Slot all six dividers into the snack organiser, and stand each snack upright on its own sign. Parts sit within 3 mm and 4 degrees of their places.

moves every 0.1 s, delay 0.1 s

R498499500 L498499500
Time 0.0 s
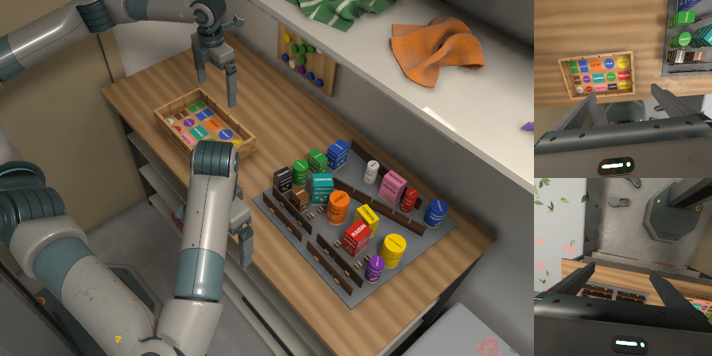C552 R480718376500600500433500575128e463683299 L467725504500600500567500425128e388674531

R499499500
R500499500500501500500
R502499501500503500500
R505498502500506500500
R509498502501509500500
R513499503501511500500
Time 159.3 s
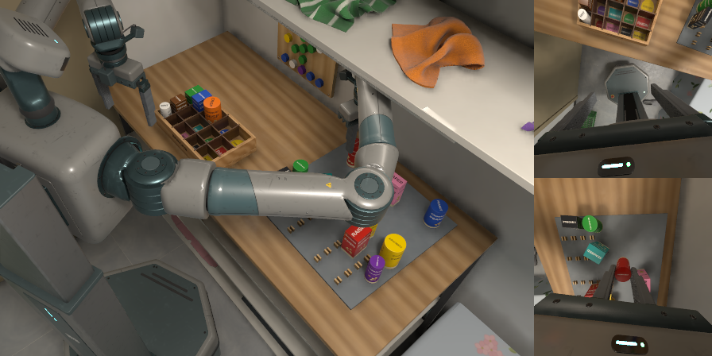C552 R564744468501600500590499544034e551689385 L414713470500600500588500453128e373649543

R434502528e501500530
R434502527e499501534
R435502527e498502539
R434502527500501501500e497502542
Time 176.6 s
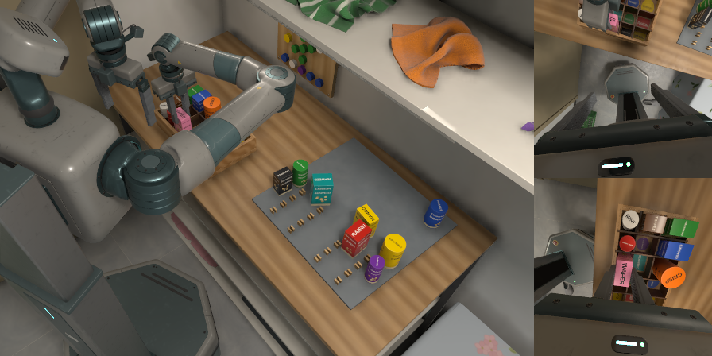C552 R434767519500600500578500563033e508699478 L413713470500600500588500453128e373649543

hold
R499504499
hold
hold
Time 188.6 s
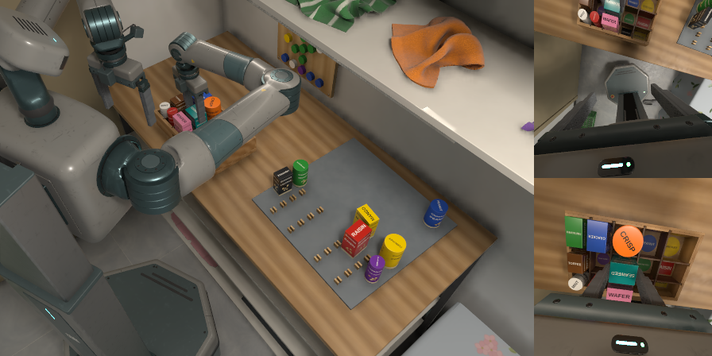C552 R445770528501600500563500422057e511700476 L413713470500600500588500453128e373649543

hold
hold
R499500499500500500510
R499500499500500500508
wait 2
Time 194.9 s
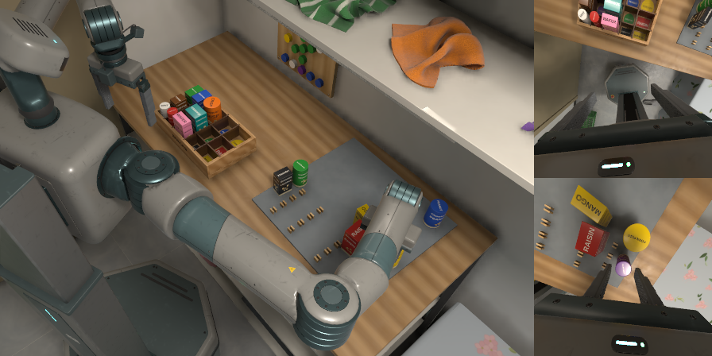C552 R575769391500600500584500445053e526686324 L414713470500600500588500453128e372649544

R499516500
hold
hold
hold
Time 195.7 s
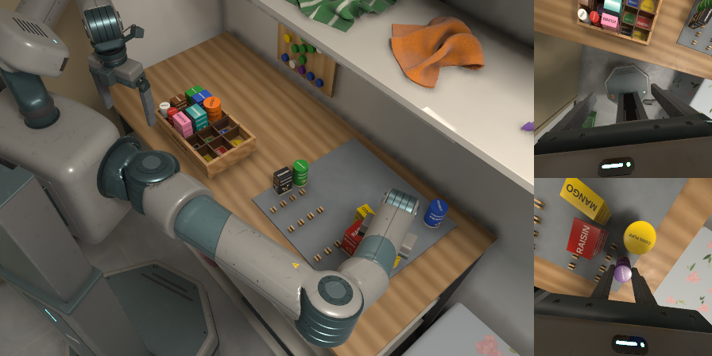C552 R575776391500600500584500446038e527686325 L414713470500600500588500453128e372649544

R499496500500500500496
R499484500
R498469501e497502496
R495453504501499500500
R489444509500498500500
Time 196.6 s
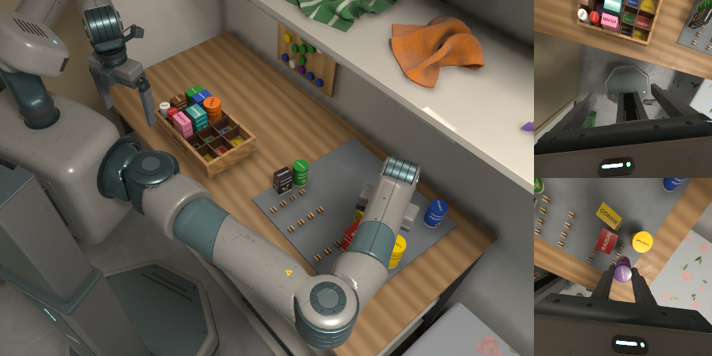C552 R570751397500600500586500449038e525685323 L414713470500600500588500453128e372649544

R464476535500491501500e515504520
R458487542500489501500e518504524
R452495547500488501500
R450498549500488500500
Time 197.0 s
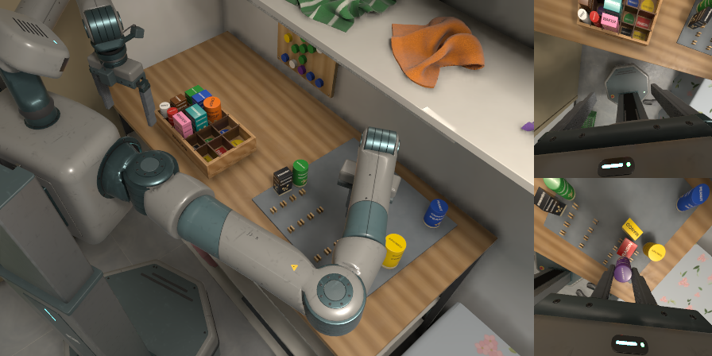C552 R558743409500600500591500459038e529686328 L414713470500600500588500453128e372649543

R449499550500488500500
R450499550500488500500
R450499550500487501500
R450499549500487501500
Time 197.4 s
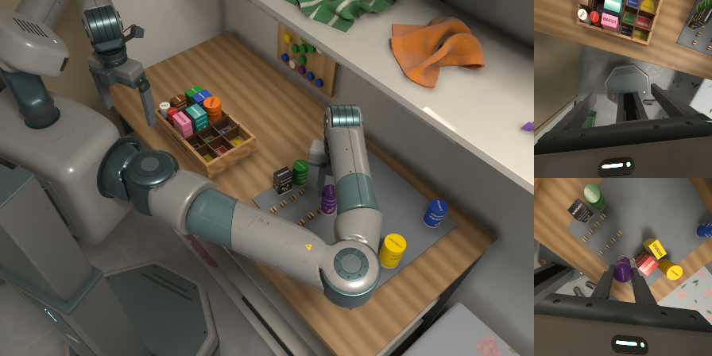C552 R544743424501600500596499470038e537686341 L414713470500600500588500453128e372649543

R450499549501487501500
R450498549501488501500
R450498550501488500500e519501568 Le500500500
R450498550500488500500e516499573
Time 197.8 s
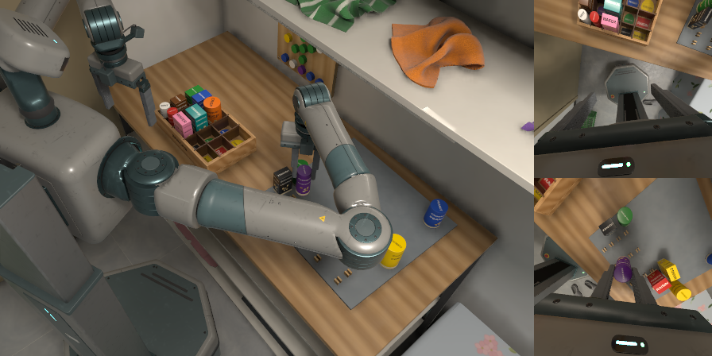C552 R526743443500600500599500487038e546687360 L414713470500600500588500453128e373649543

R450499550500488500500
R450499549500488500500
R450499549501487501500
R450498549501487501500
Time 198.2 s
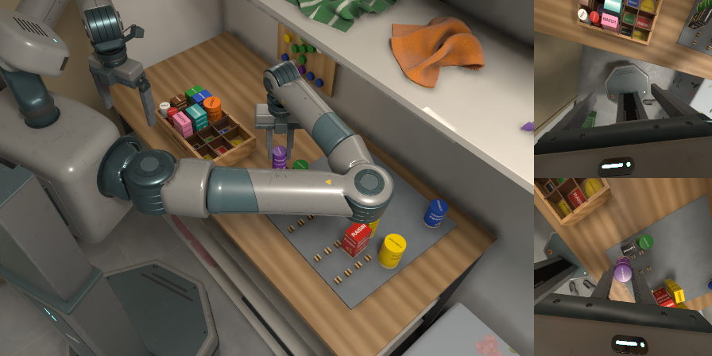C552 R510743461500600499600500501038e551687385 L414713470500600500588500453128e373649543

R450498549501487501500e493499579
R449499549500488500500e488498580
R449499550501488500500e482497577
R449499550501488500500
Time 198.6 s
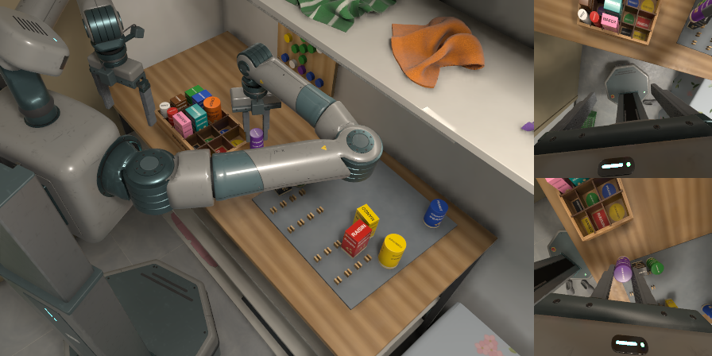C552 R494743478500600499599500516038e549687412 L414713470500600500588500453128e373649543

R450498549501488500500
R450498549501488500500
R450498549501487500500
R450499549500487500500
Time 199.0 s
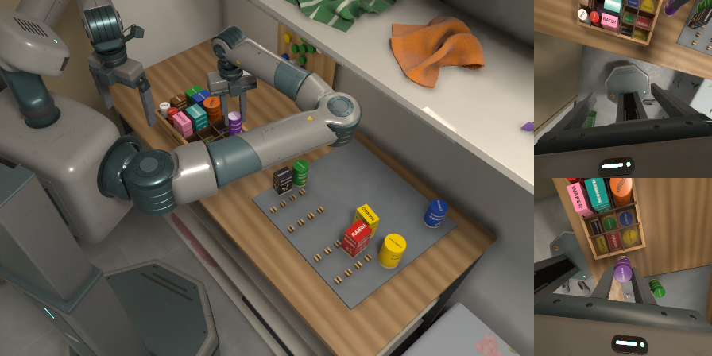C552 R480743493500600500596500528038e542687437 L414713470500600500588500453128e373649543

R450499549500487500500
R450499549501488500500
R450499549501488500500
R451499549501488500500e455498549
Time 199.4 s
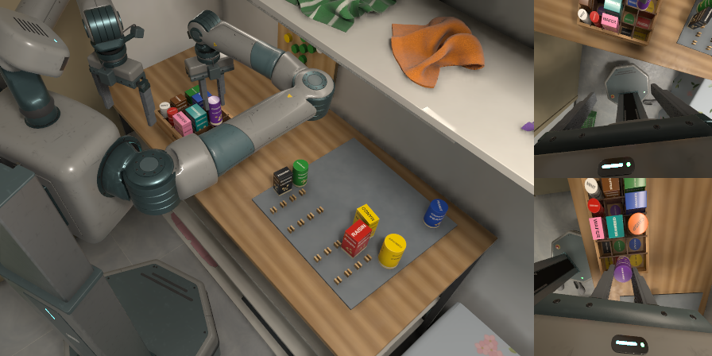C552 R461743512500600499590500543038e529687459 L414713470500600500588500453128e373649543

R451499549501488500500e451496547
R452499548501488500500
R456500544501489500500
R462500538501490500500
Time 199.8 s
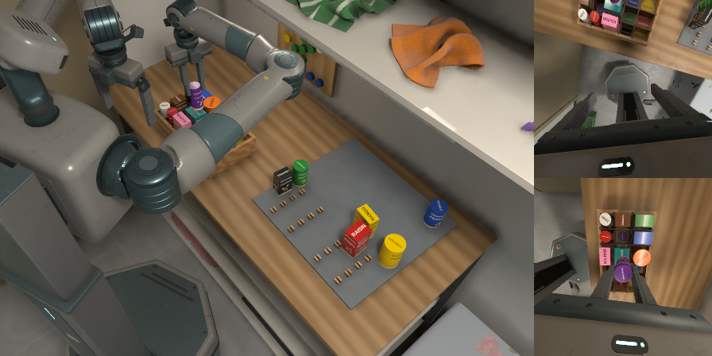C552 R445743529500600499583501555038e513685475 L413713470500600500588500453128e373648543

R470502530501492500500
R479505521
R488504512501497501500
hold
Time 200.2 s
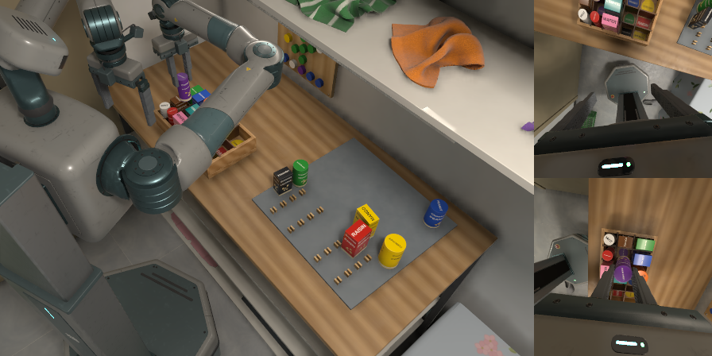C552 R436744539500600499578500562038e500685484 L413713470500600500588500453128e373648543

hold
hold
hold
hold
hold
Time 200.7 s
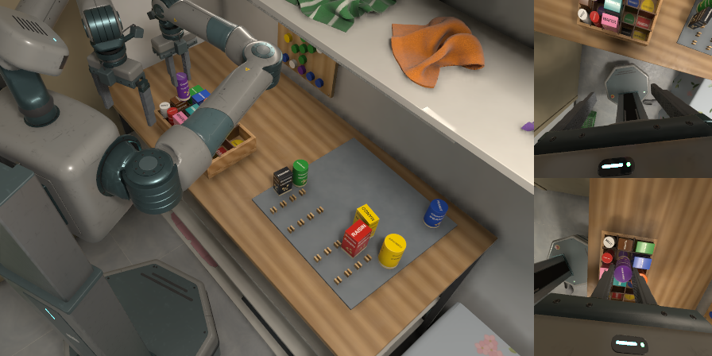C552 R435744540499600500578501563038e499686485 L413713470500600500588500453128e373648543

hold
R500500498
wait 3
R500509498
R501519498
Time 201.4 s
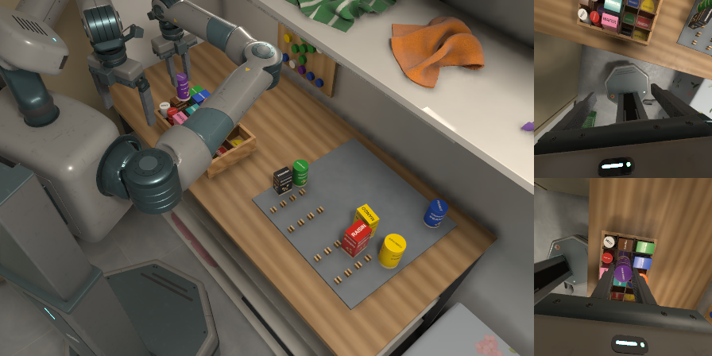C552 R435745540500600500578501563038e499686485 L413713470500600500588500453128e373649543

R501532498500500499500
R500538499
R500543499
R499544499
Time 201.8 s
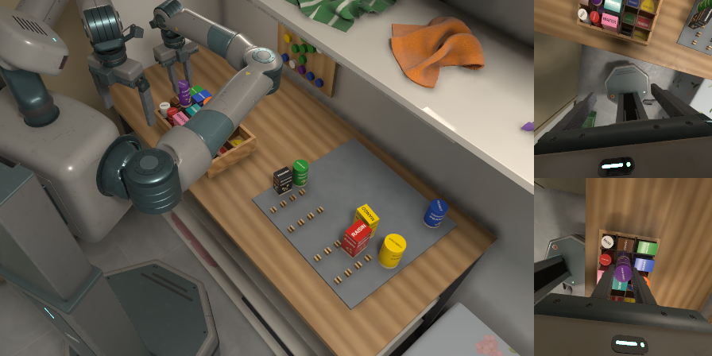C552 R435752539500600499578500563038e499691485 L413713470500600500588500453128e373649543

R499541499
R500537499
R500529499
R500521499
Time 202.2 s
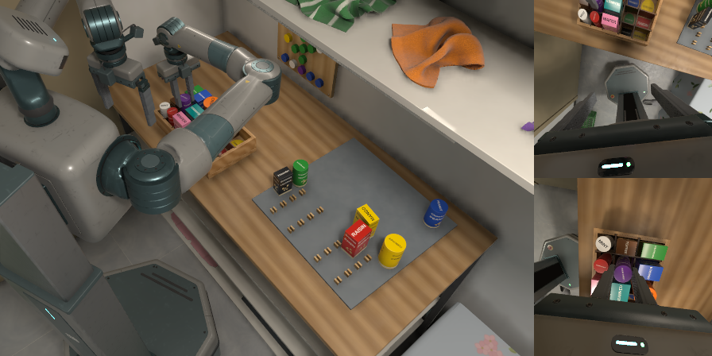C552 R435768539500600499578500563038e499700484 L413713470500600500588500453128e373648543

R500511499
R500504499
hold
hold
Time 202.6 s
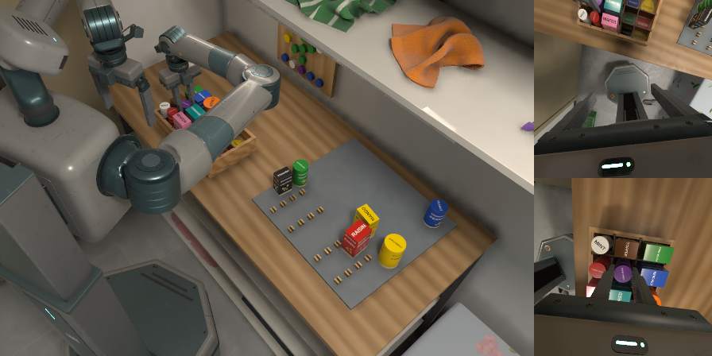C552 R435774539500600499578500563038e499703484 L413713470500600500588500453128e373648543

R499499499500500500510
R499499499500500500506
hold
hold
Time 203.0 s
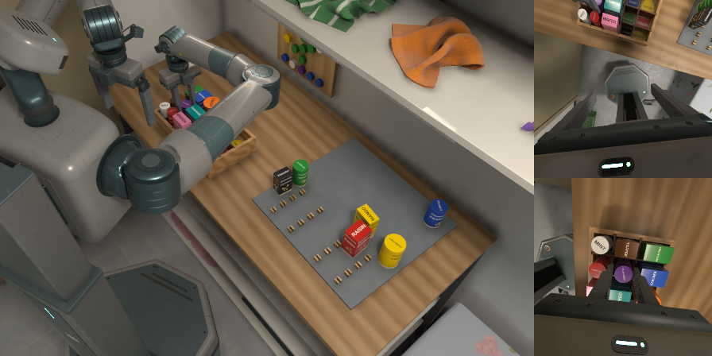C552 R435774539500600500578500563044e499703484 L413713470500600500588500453128e373649543

R500497499
R500484499
R500469499
R502458497500501500500
R506457494500502500500
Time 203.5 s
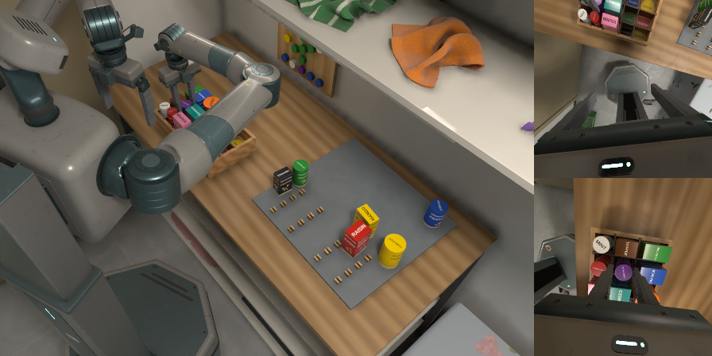C552 R435770539500600500578500563044e499701484 L413713470500600500588500453128e373649543

R516467486500506500500
R527478478500509500528
R540490468500514500500
R549496461500517500500
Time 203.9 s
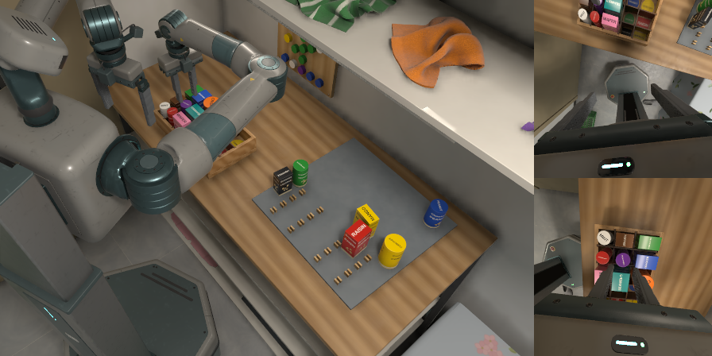C552 R439758536500600500581500559049e504694482 L413713470500600500588500453128e373649543

R554499457500519500500
R555500455500520500500
R555501455499520500500
R555502455499520500500
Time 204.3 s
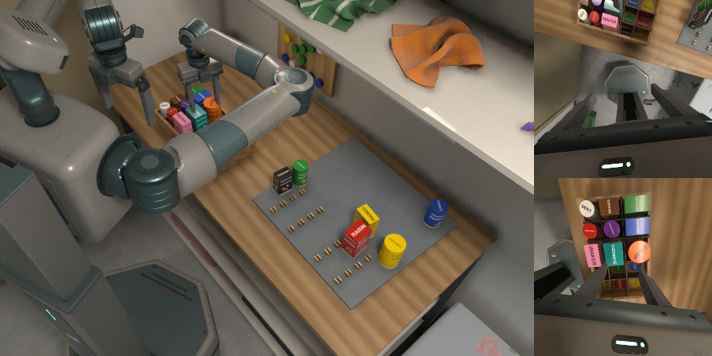C552 R454757524500600501590500544072e521694468 L413713470500600500588500453128e373649543

R555503455499520500500
R555503455499520500500
R555503455499520500500
R555503455499520500500e533499436
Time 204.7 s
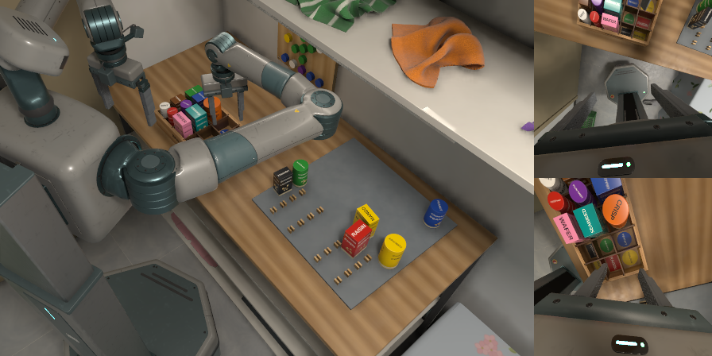C552 R475758507500600500598500518072e536696448 L414713470500600500588500453128e373649543

R555503455500520500500e529496434
R555503455500520500500
R555503455500520499500
R555503455499520499500
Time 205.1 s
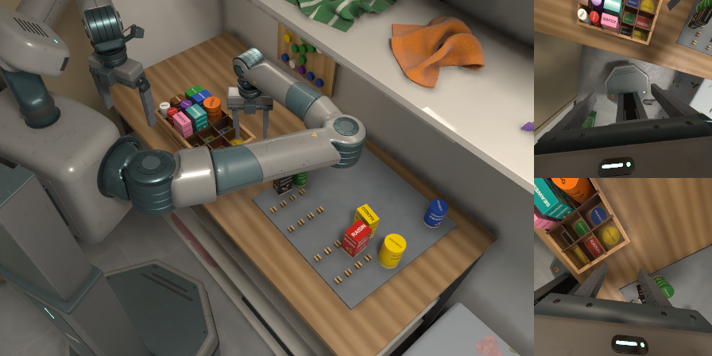C552 R491760494499600500600501498072e546695425 L414713470500600500588500453128e373649543

R555503456499520499500
R555503456499520500500
R555503456500520500500
R555503455500520500500
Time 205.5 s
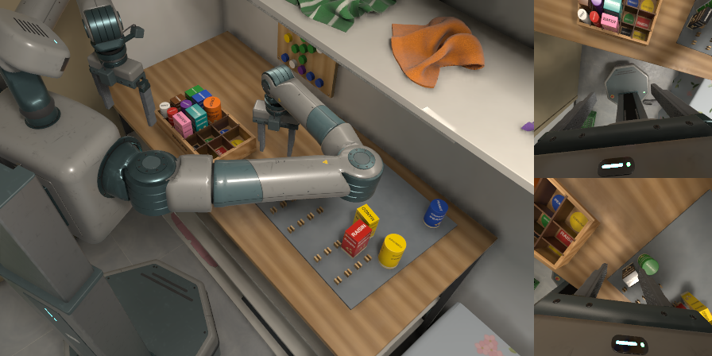C552 R510761479500600500597500475072e551695401 L414713470500600500588500453128e373649543

R555503455500520499500
R555503455500520499500e495492442
R555502456500520499500
R555502456500519499500
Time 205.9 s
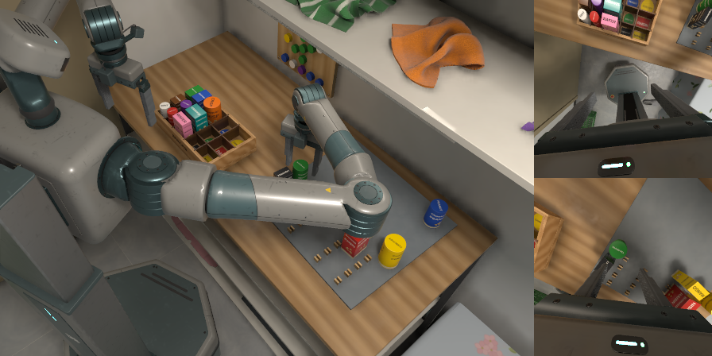C552 R531763462499600500587501450072e550694379 L414713470500600500588500453128e372649543

R555503456499520500500
R555503455499520500500
R554503456500520499500
R553502457500519499500
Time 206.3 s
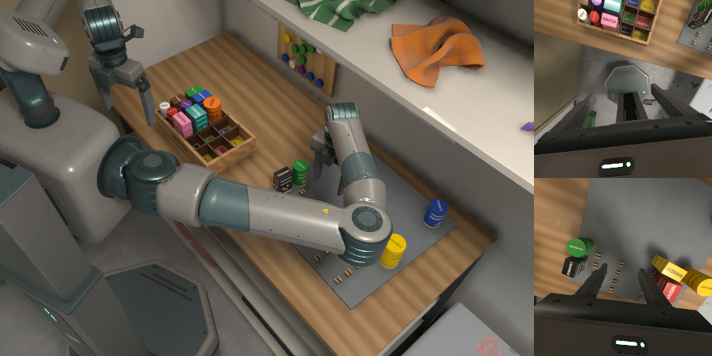C552 R548764449499600500575501434072e547691362 L414713470500600500588500453128e372649543

R549502460500518499500
R543501465500516499500
R534501472500512499500
R525501479500509499500
